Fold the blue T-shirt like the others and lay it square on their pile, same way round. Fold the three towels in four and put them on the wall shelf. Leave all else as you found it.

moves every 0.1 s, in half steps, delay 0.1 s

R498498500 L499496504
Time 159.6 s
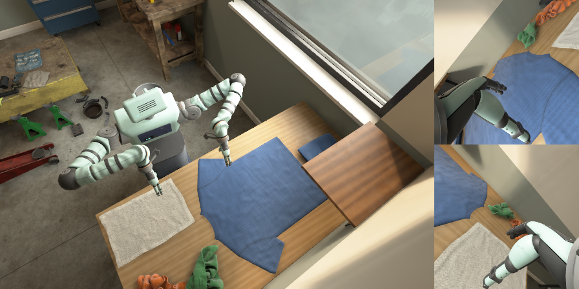C561 R432772345500600500544500410080t513490603i518589604m503590605e353730337 L516788391500600500456500590081t513510603i518411604m503410605e532734482

R496490503 L499490504
R497476505e494470511 L499476504e490466502
R497460505498500498500e490446520 L497460507498500498500e476428505
R495446505e488438523 L496446511e466406505
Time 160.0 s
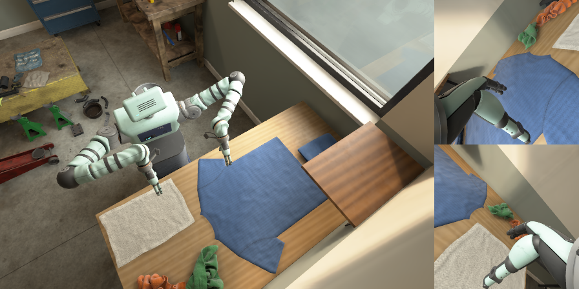C561 R433768345500600500544500410080t513490603i518589604m503590605e352727338 L516784391500600500456500590081t513510603i518411604m503410605e530730482

R493446506e490444520 L496444509e463402499
R496452501e493448518 L498450502e464408493
R500460498e495454515 L500458500e469420490
R502462498e497458513 L500460500e474428491
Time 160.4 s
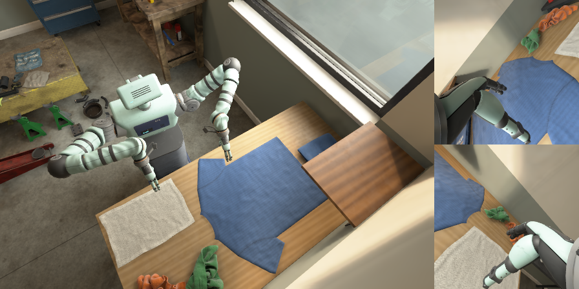C561 R432757346500600499544499410080t513490603i518589604m503590605e350713343 L515773392501600499456501590081t513510603i518411604m503410605e522709483

R500460498e497456513 L500460500e475430489
R498462500e497456513 L498462500e475430487
R498464500e498458511 L498464502500500500500e474432485
R498472500502500500500e498462509 L498470500e478436480
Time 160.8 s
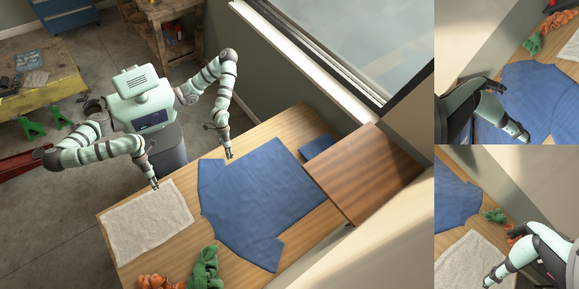C561 R432749346500600499544499410080t513490603i518589604m503590605e349703346 L516765392500600499456501590081t513510603i518411604m503410605e517694481

R498486498e501474504 Le483452477
R500498498 L500496500
hold
L500496500500500500500
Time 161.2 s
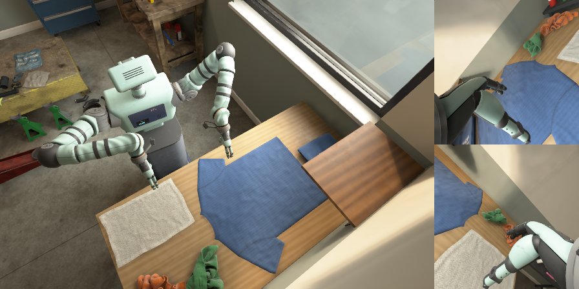C561 R432747345500600500544500410080t513490603i518589604m503590605e349697348 L516763392500600500456500590081t513510603i518411604m503410605e513683478

hold
hold
B499503501
B497510502
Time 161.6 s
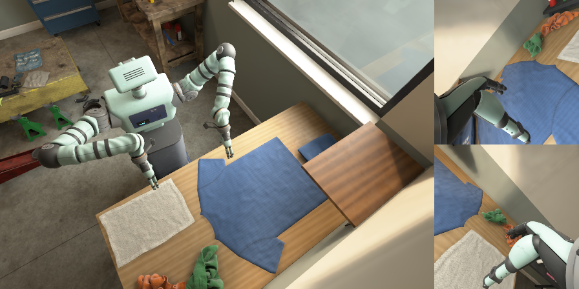C561 R433747345500600500545500410080t513490603i518589604m503590605e349698348 L516763391500600500456500590081t513510603i518411604m503410605e513684478

B494520503
B491530504
B489538506
B486545507
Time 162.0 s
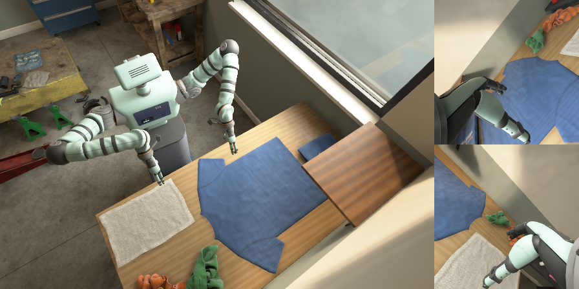C561 R441747352501600500546500411080t513490603i518589604m503590605e356697353 L523763399501600500455500589081t513510603i518411604m503410605e519684485

B484552508
B483557509
B482561509
B481563510
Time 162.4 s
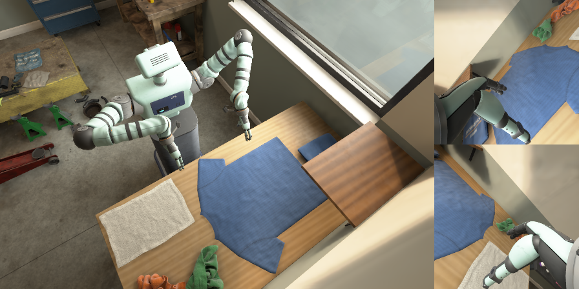C561 R462747371500600500548500412080t513490603i518589604m503590605e376697368 L543763420500600500452500588081t513510603i518411604m503410605e535684504

B480564510
B480564510
B481562510
B482559509
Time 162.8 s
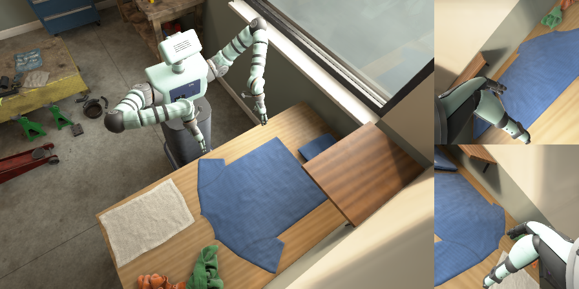C561 R486747394500600500550500414080t513490603i518589604m503590605e400697387 L566763445500600500450500586081t513510603i518411604m503410605e555684528

B484554508
B486548507
B488541507
B490533505
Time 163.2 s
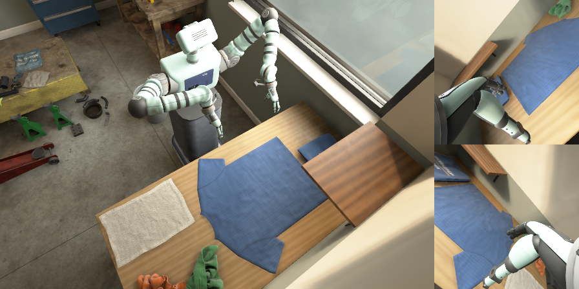C561 R505747412500600500552500415080t513490603i518589604m503590605e419698405 L584763466500600500448500585081t513510603i518411604m503410605e571684549

B492524504
B495515502
B498506501
hold
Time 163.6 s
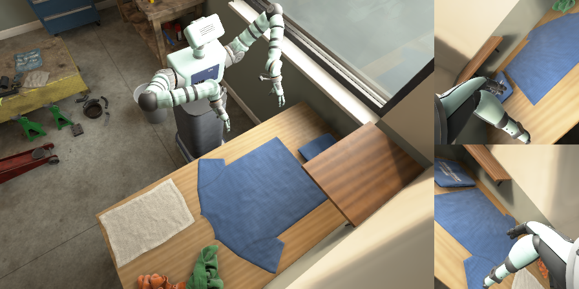C561 R513747420500600500553500415080t513490603i518589604m503590605e428698413 L591763475500600499447500585081t513510603i518411604m503410605e578684559

hold
hold
L501498506
hold
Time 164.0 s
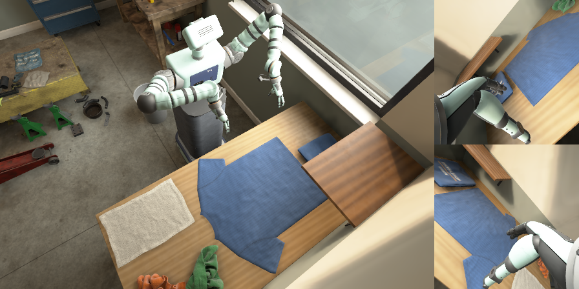C561 R512747419500600500553500415080t513490603i518589604m503590605e429698413 L590763473500600500447500585081t513510603i518411604m503410605e579684559

hold
hold
hold
hold
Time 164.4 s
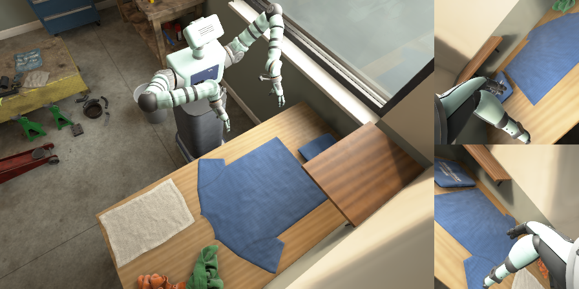C561 R512747420500600500553500415080t513490603i518589604m503590605e429697413 L590763474500600500447500585081t513510603i518411604m503410605e579684560

R499500504504500497500
R503506516511502496500
R510516529523504491500e503512493
R516526540536506486500e500516492
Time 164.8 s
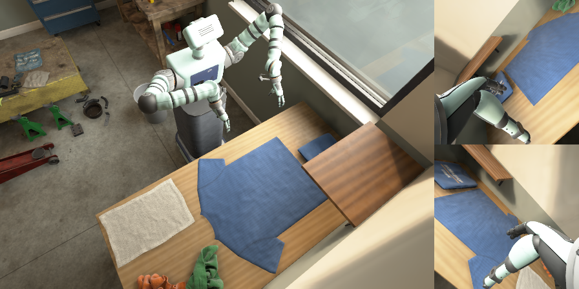C561 R513748422503600506553504415080t513490603i518589604m503590605e429699413 L590763474500600500447500585081t513510603i518411604m503410605e579684560

R520530555551512481500e499528486
R522526569565518478500e498538482
R527518580581524477500e496542482
R531508590598534478500e496552480
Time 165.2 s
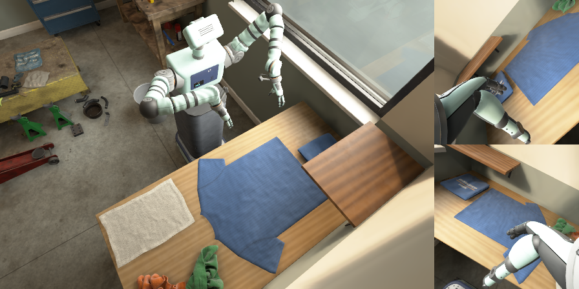C561 R519755436520587545546533417080t513490603i518589604m503590605e429704410 L590763474500600500447500585081t513510603i518411604m503410605e579684559

R533488589612544479500e490560480
R537464578625552484500e490564480
R538444555642562493500e486572482
R539430521653568501500e481574486
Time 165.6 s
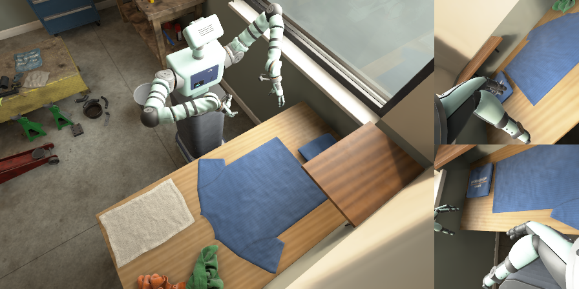C561 R529748455553521582530586458080t513490603i518589604m503590605e428715406 L590763474500600500447500585081t513510603i518411604m503410605e579684560

R538428478663572509500e480580490
R535440433675574515500e478584494
R527468394680574520500
R513506365682574521500
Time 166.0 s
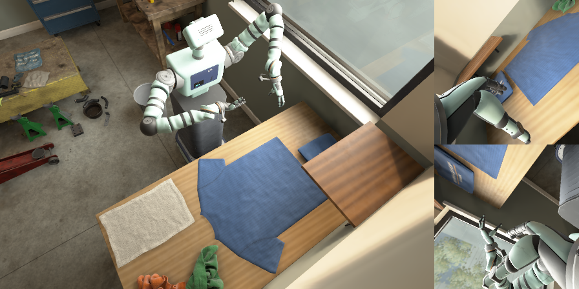C561 R539733445587454516528575559080t513490603i518589604m503590605e424731404 L590763474500600500447500585081t513510603i518411604m503410605e579684560

R493548350682574520500e469584508
R472590353675574515500e466578513
R448622370666576513500e465574518
R429644394653580511500e466570521
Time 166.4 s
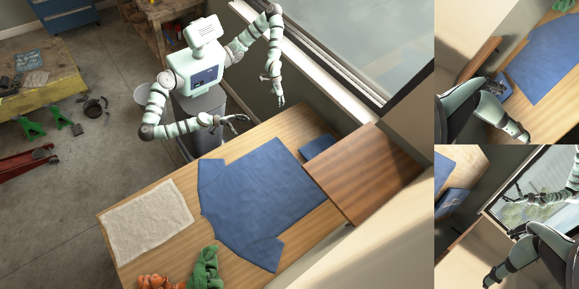C561 R535749410573509433567476570080t513490603i518589604m503590605e417748406 L590763474500600500447500585081t513510603i518411604m503410605e579684560

R415654424639582510500e466560523
R404652452623580511500e466552525
R399642478607578513500e468548525
R400624500587572515500e472542524
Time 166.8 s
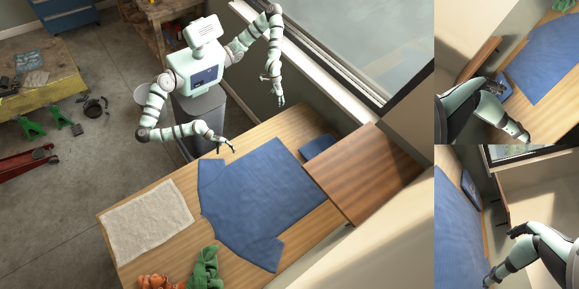C561 R515784396531580449586453478080t513490603i518589604m503590605e409761411 L590763474500600500447500585081t513510603i518411604m503410605e579684559

R407604513571566516500e476534521
R418584519556556515500e480526521
R431564522544546513500e483522518
R445544520531534514500e488516513
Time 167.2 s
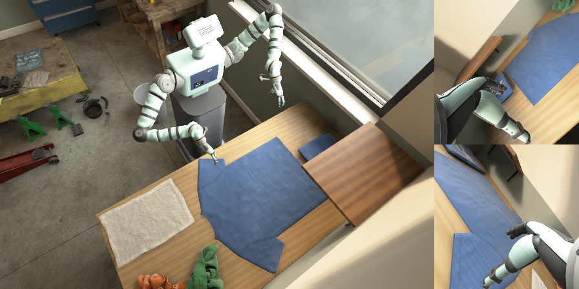C561 R495807400507599487565486426080t513490603i518589604m503590605e403769416 L590763474500600500447500585081t513510603i518411604m503410605e579684560

R462528516520524510500
R479514508509514506500
hold
R498498502
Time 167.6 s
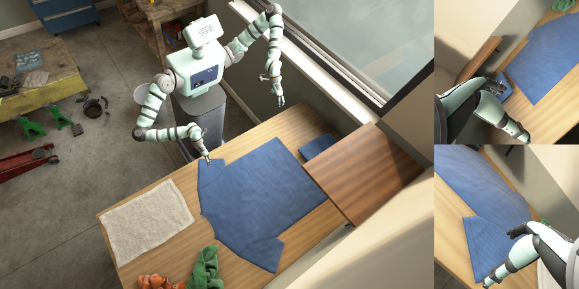C561 R488813403500600500554500416080t513490603i518589604m503590605e400771418 L590763474500600500447500585081t513510603i518411604m503410605e579684559

hold
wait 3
R498494502
hold
R498496502
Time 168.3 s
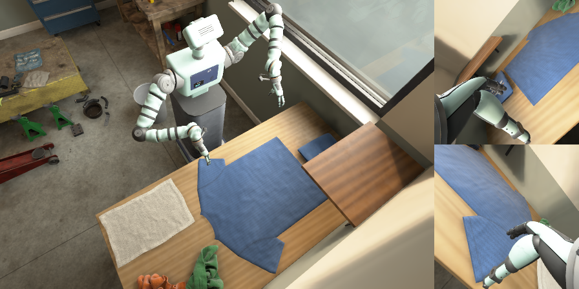C561 R488813404500600500554500416080t513490603i518589604m503590605e401771418 L590763474500600500447500585081t513510603i518411604m503410605e579684559

hold
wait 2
L502494500498500498500
L511488494491502498500
L520480488485504495500
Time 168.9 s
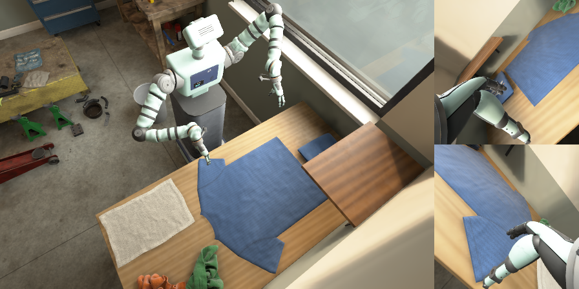C561 R488813404500600500554500416080t513490603i518589604m503590605e401771418 L591762473501600498447502585081t513510603i518411604m503410605e579684560

L531470483480506492500e512516518
L541462479473510489500e513518522
L547454478469512486500e518528529
R498496502502500500500 L550450477464514483500e523538534
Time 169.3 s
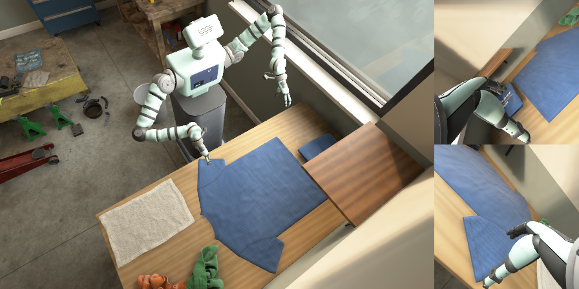C561 R488812404500600499554500416080t513490603i518589604m503590605e401771418 L599756468506598481453520586081t513510603i518411604m503410605e582688564

L555450480463516481500e528548535
L554452485463520479500e532558534
L551460487465524477500e535566532
R498498500 L543472491468526474500e538576527
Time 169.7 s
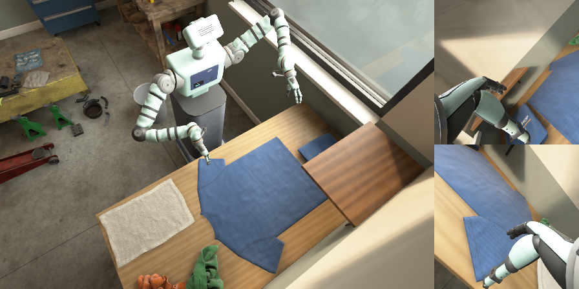C561 R488812404500600500554500416080t513490603i518589604m503590605e400771418 L611745462515587453470549582081t513510603i518411604m503410605e587697571

L535488493472528473500e537582523
L525506495478532474500e537588513
L513530493486536472500e535592503
L501550487494538471500e533590491
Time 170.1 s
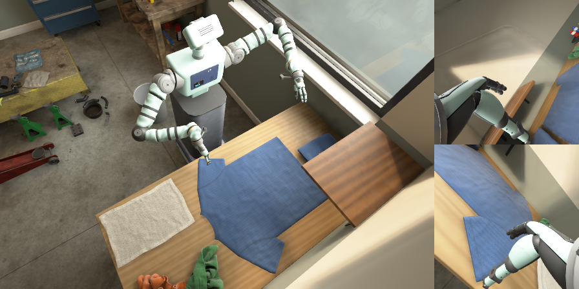C561 R488812404500600500554500416080t513490603i518589604m503590605e400771418 L618744459517573434500567574081t513510603i518411604m503410605e595714576

L492572483502538471500e529588482
L482588481510538471500e526584470
Re502502500 L473602479517538472500e522580461
L468610476521538471500e519572453
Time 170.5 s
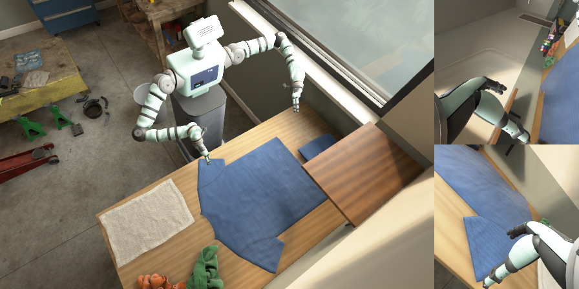C561 R488812404500600500554500416080t513490603i518589604m503590605e400771418 L616762455512572432535561571081t513510603i518411604m503410605e601734572

L465612477525536472500e515566446
L463610477529534474500e511560443
L465604479529532474500e508550439
L470596482529528474500e504544442
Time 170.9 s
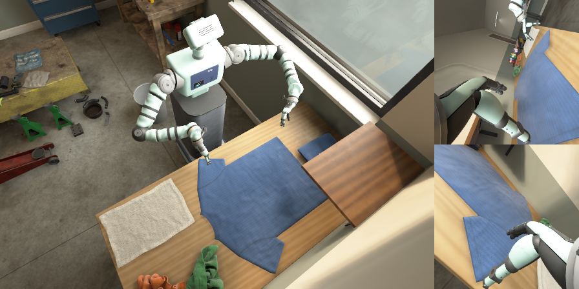C561 R488812404500600500554500416080t513490603i518589604m503590605e400771418 L609788450510582444565537566081t513510603i518411604m503410605e604749560

L475584487527524474500e501538447
L477568488526520476500e498528451
L482554491522516479500e497522456
L486542493517512484500e497518466
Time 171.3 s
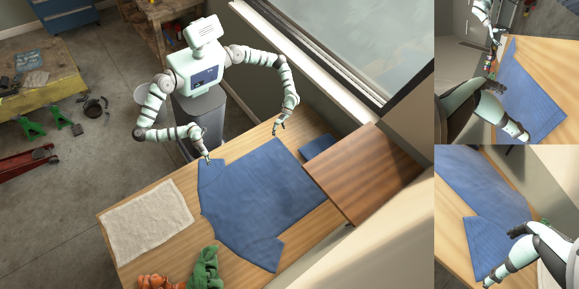C561 R488812404500600500554500416080t513490603i518589604m503590605e400771418 L604806447517589458581511558081t513510603i518411604m503410605e605757549

L491530496512508487500e498512472
L495516497509506492500e498506482
hold
L498498500500500498500
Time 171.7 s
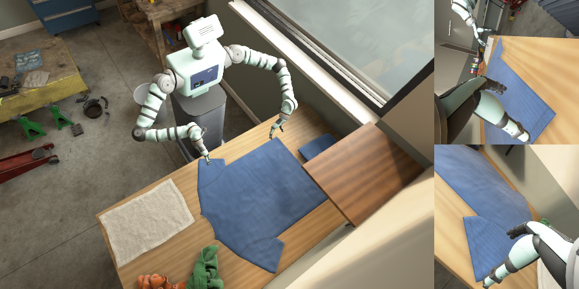C561 R488812404500600500554500416080t513490603i518589604m503590605e400771418 L602813446522591464584501554081t513510603i518411604m503410605e604760543

L498496502
hold
hold
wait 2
L496494503
